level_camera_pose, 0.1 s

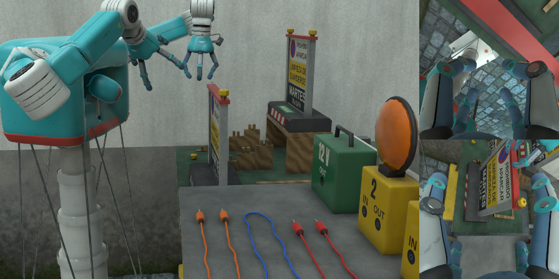R -143 115 1257, 31 61 73, 91 3 -41, 126, tips 0 -73 123, 72 0 123, 0 72 123, -72 0 123. L -33 172 1489, -5 100 4, 100 5 0, 49, tips 0 31 124, 31 0 124, 0 -31 124, -31 0 123. Base. Camera 1300, 0 25 97, 100 0 0
R464529564531561573591503459126t500500500i500500500m500500500r500500500 L492543622495600504600505500049t500500500i500500500m500500500r500500500 B500500500

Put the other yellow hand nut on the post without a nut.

L487547635492600505598506520049r499500501
